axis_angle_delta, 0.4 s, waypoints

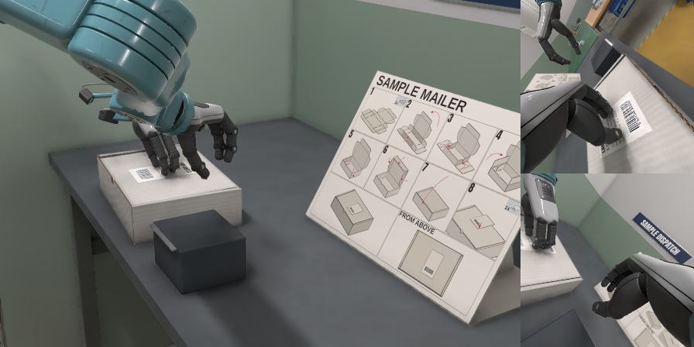R 456 -208 165, 33 10 -94, 90 28 34, 32, tips 15 24 125, 21 70 125, 4 70 126. L 486 19 88, 21 -2 -98, 6 100 -1, 31, tips 15 -23 125, 21 -69 125, 4 -70 125. Base. Camera -106 -1061 533, 57 74 -36, 79 -61 0

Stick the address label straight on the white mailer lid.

right position: 0.1 -0.1 0.0; rotation: -0.75 0.12 -0.65 0.2; gripper: 3.1; thumb: 0.0 0.0 0.0; index: 0.0 0.1 0.0
left position: -2.8 0.8 0.7; rotation: 0.98 0.16 -0.09 0.5; gripper: 3.1; thumb: 0.0 -0.1 0.0; index: 0.0 -0.1 0.0; middle: 0.0 0.0 0.0
base: 0.0 0.0 0.0
